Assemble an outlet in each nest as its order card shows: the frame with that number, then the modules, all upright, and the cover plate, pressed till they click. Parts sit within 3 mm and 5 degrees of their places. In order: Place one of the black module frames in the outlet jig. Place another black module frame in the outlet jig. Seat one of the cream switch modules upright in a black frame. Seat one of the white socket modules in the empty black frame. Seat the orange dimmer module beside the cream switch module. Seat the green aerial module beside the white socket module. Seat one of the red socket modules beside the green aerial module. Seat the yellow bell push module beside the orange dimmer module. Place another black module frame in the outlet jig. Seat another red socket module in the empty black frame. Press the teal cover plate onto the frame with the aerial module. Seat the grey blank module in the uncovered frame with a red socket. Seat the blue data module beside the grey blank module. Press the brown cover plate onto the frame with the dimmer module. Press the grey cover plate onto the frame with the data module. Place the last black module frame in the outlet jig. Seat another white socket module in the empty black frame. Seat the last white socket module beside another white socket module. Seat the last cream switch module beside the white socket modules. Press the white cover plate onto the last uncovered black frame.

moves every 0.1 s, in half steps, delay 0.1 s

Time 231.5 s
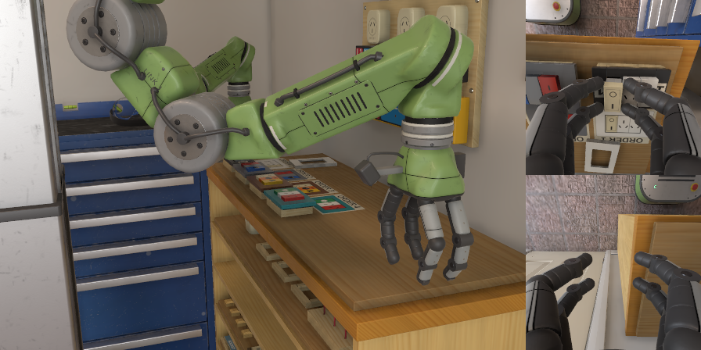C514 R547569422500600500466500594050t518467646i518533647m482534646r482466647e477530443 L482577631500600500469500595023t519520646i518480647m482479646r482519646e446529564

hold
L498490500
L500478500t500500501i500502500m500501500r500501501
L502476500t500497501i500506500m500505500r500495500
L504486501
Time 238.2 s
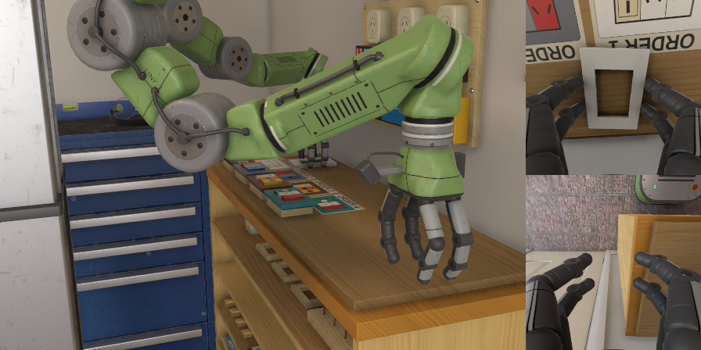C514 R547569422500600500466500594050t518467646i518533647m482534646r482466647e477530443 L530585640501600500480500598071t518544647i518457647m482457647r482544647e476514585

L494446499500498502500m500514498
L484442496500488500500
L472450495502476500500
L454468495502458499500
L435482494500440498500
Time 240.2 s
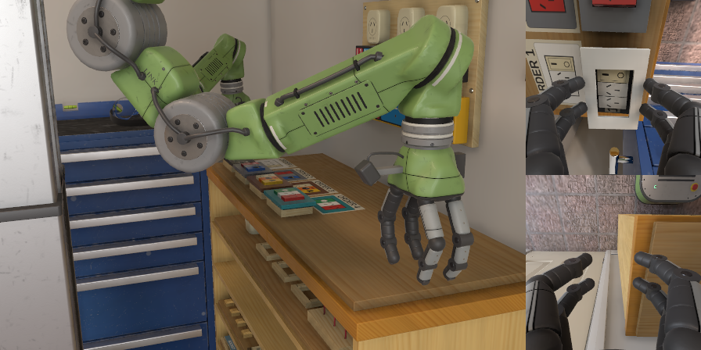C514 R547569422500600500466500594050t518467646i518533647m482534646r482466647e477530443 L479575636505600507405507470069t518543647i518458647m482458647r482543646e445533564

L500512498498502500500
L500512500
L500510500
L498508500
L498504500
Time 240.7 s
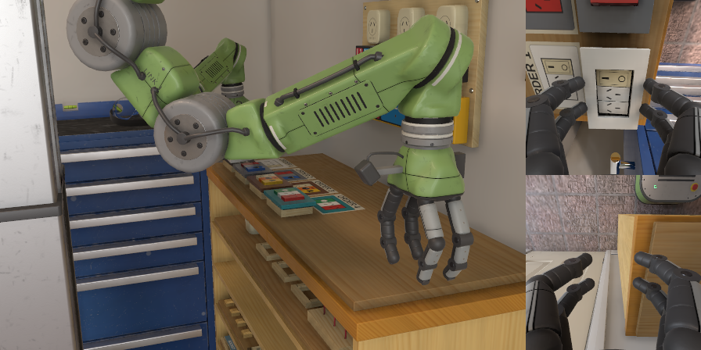C514 R547569422500600500466500594050t518467646i518533647m482534646r482466647e477530443 L480578636506600506405507470069t518543647i518458647m482458647r482543646e445534564

L500502502
L503502505
L503502505495500503500
L501502502490500506500
L500502502490500508500
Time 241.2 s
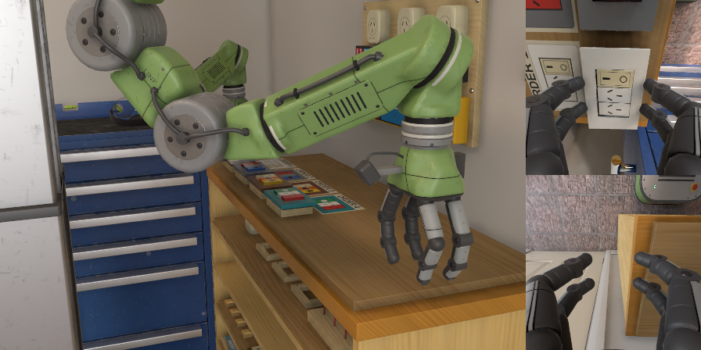C514 R547569422500600500466500594050t518467646i518533647m482534646r482466647e477530443 L480579637504600504405505470069t518543647i518458646m482458647r482543646e446533565

L498504500492500506500t500493499i500510499m500510499r500489499
L499506498t500498500i500503500m500503500r500496500
L497508495t500501500i500499500m500499500r500501500
L497504497500500500500t500501500i500499500m500499500r500501500
Lt500502500i500498500m500498500r500502500
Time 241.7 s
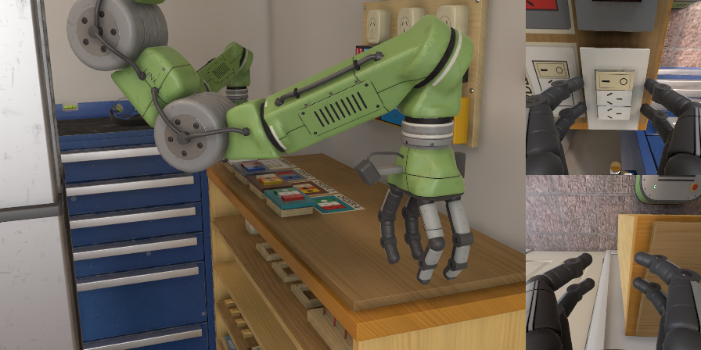C514 R547569422500600500466500594050t518467646i518533647m482534646r482466647e477530443 L480581637501600499405500470072t518544647i518457646m482457647r482545646e447532569

Lt500502500i500498500m500498500r500502500
Lt500503500i500497500m500497500r500503500
hold
Lt500503500i500496500m500496500r500503500
hold
Lt500501500
L499496498
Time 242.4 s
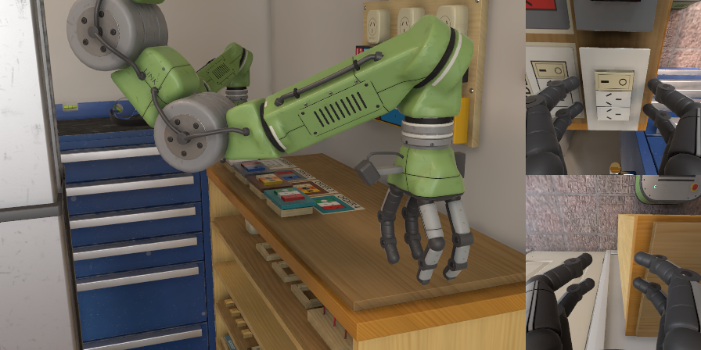C514 R547569422500600500466500594050t518467646i518533647m482534646r482466647e477530443 L480581637500600499405500470081t518549646i518451646m482452647r482549646e447532569

L499488498
L498480500t500496500i500503500m500503500r500496500
L498482500t500491500i500509500m500509500r500491500
L499490498t500488500i500512500m500512500r500487500
L499494498t500490500i500512500m500512500r500488500
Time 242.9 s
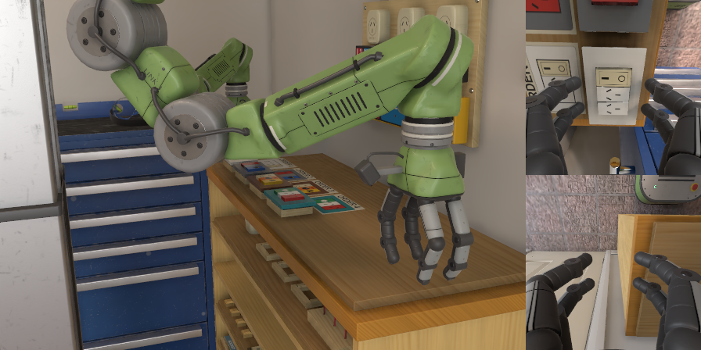C514 R547569422500600500466500594050t518467646i518533647m482534646r482466647e477530443 L480578636500600499405500470071t518543647i518456646m482456647r482544646e447531569

Lt500499500i500502500m500502500r500498500
Lt500496499i500507499m500507499r500493499
Lt500498500i500502500m500502500r500498500
L499498498502500500500t500498500
L499500498t500495499i500507499m500508499r500493499
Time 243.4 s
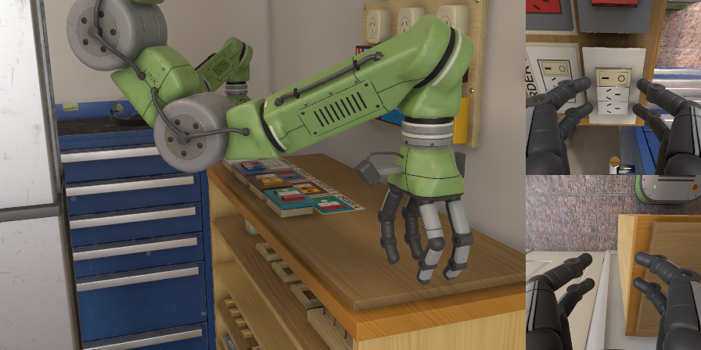C514 R547569422500600500466500594050t518467646i518533647m482534646r482466647e477530443 L480578636500600499405500470054t518535646i518465646m482466646r482534646e447531569

Lt500499500i500501500m500501500r500499500
L498502500t500496499i500506499m500506499r500494499
L498504500t500500501i500498501m500498501r500502501
L497508497t500500501
L497512497
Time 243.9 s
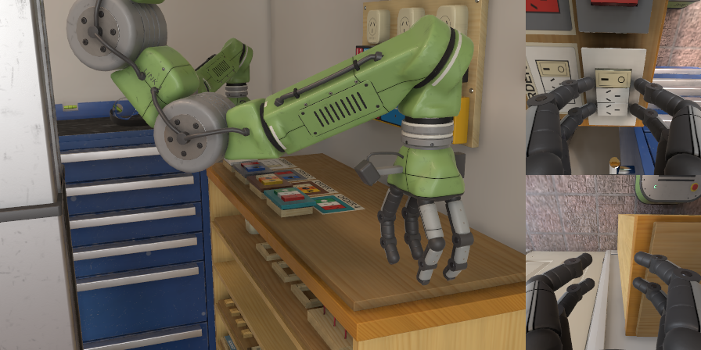C514 R547569422500600500466500594050t518467646i518533647m482534646r482466647e477530443 L480579636500600500405500470047t518532646i518469646m482470646r482530646e447532568

L497520495m500497501r500503501
L496526493i500497501m500496501
L496534493r500504501
L496536493i500497501m500495501r500505501
L494538492t500501500
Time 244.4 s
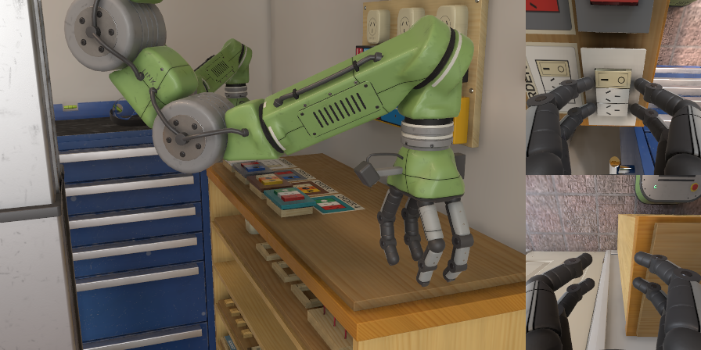C514 R547569421500600500466500594050t518467646i518533647m482534646r482466647e477530443 L480579636501600501405501470047t518532646i518468646m482469646r482530646e447532568

Lt500502501i500496502m500495501r500506502
Lm500494501r500507502
L496538493r500508502
hold
R499496506t500496500i500503500m500503500r500497500 L496534493t500505502i500493502m500491501r500511502
R495488505t500491500i500508500m500508500r500492500 L497510495t500512502i500486502m500484501r500519502
R487476501t500486500i500514500m500514500r500486500 L497486497t500520501i500477501m500477500r500527501
R477462494t500486500i500515500m500515500r500485500e483468504 L492474498t500518499i500472499m500474498r500531498e500498498
R467452490 L483466496t500508499i500483498m500489499r500510498
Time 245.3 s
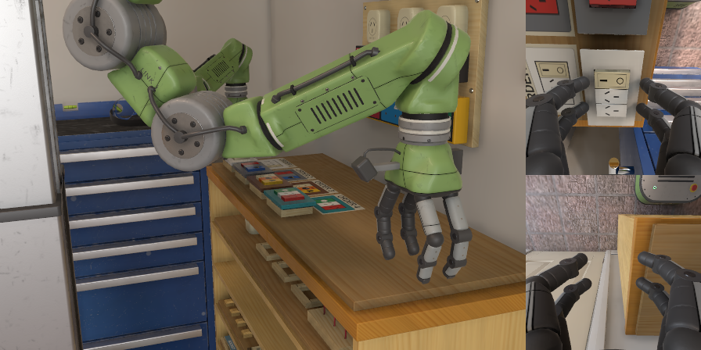C514 R546567421500600500466500594065t518459646i518540647m482540647r482460647e476529443 L480578636500600500405500470069t518543648i518458648m482455647r482545648e447532568

R468458488 L466456486i500498499m500501500r500498499
R476472490500500500500m500502500r500498500 L452442478i500506500r500492501
R489486493 L448436479t500499500
L451438482m500503500
L464454487i500502500
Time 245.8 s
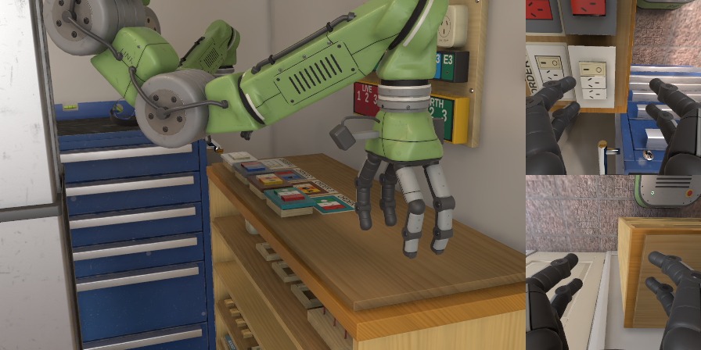C514 R540558419501600500466501594084t518450646i518550647m482551647r482449647e472522444 L471565633501600500405501470087t518551647i518448646m482448647r482552647e444529565

L478472490
L487486495
hold
hold
hold
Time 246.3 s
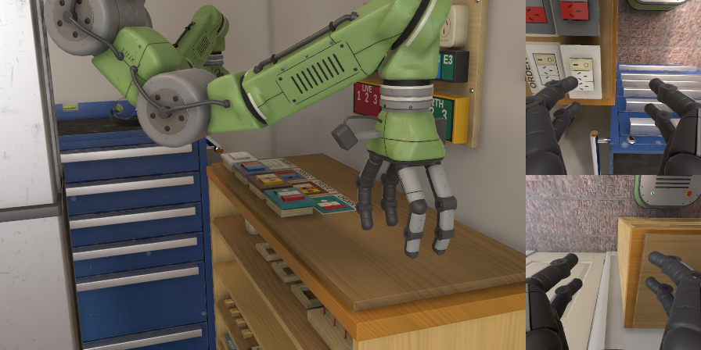C514 R540558420500600500466500594084t518450646i518550647m482551647r482449647e472522444 L465558631500600500405500470085t518551647i518449646m482449646r482551647e442524563

hold
hold
R497500495
hold
hold
hold
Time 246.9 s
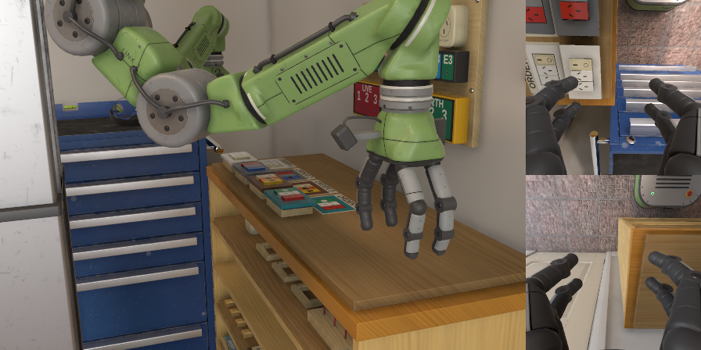C514 R540558419500600500466500594084t518450646i518550647m482551647r482449647e472522444 L465558631500600500405500470085t518551647i518449646m482449646r482551647e442524563

hold
hold
hold
hold
hold
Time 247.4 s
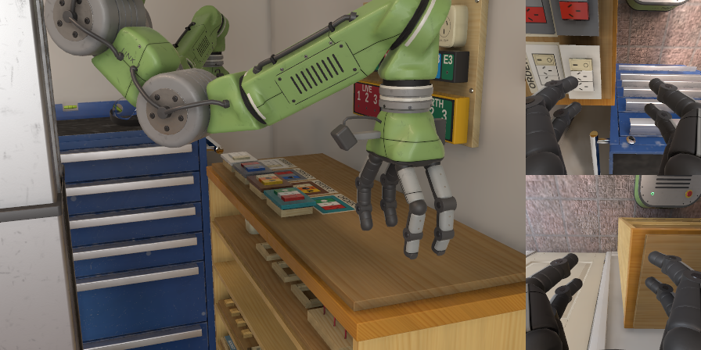C514 R540558419500600500466500594084t518450646i518550647m482551647r482449647e472522444 L465558631500600500405500470085t518551647i518449646m482449646r482551647e442524563

hold
hold
hold
hold
hold
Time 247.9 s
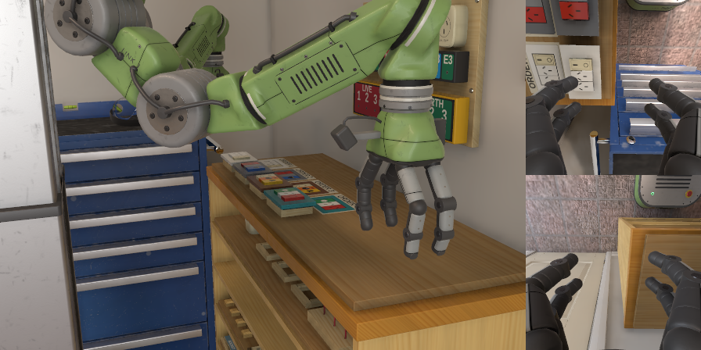C514 R540558419500600500466500594084t518450646i518550647m482551647r482449647e472522444 L465558631500600500405500470085t518551647i518449646m482449646r482551647e442524563

done
